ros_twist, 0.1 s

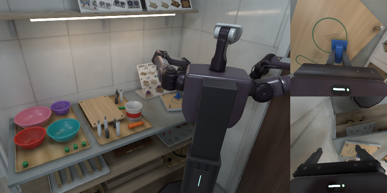R 423 -237 233, 32 27 -91, -64 77 0, 110. L 585 189 58, 0 0 -100, 57 82 0, 21. Base. Camera -903 125 823, 85 21 -48, 25 -97 2

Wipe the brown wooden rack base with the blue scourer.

right_twist: {linear: {x: 0.000, y: 0.000, z: 0.000}, angular: {x: 0.00, y: 0.00, z: 0.00}}
right_gripper: {position: 0.110}
left_twist: {linear: {x: -0.106, y: -0.169, z: 0.005}, angular: {x: 0.00, y: 0.00, z: 0.00}}
left_gripper: {position: 0.000}
cmd_vel: {linear: {x: 0.000, y: 0.000}, angular: {z: 0.00}}
